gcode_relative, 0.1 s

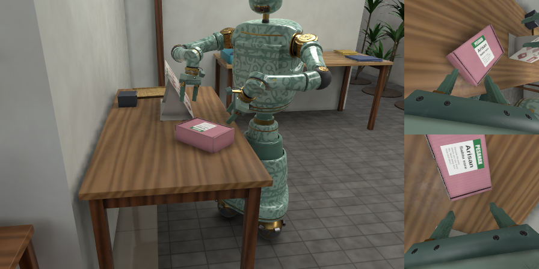R 529 -120 183, 21 2 -98, 98 3 21, 80. L 556 156 172, 0 -61 -79, -71 -56 43, 60. Base. Camera 1599 946 641, -68 -62 -40, -68 74 1

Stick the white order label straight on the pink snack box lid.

M2
